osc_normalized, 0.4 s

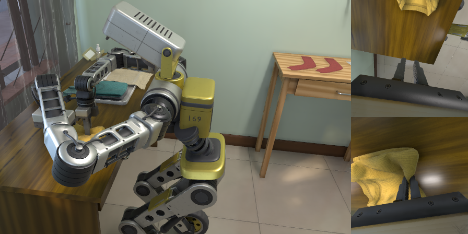R 372 -1 769, -1 11 -99, 7 -99 -11, 7. L 342 267 898, -1 0 -100, -100 -1 1, 20. Base. Camera -110 984 1484, 10 -85 -51, -99 -15 5

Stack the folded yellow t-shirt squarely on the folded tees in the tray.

[0.002, 0.023, 0.144, -0.007, -0.002, 0.000, 0.92, 0.000, 0.000, 0.000, 0.000, 0.000, 0.000, 0.63, 0.000, 0.000, 0.000]
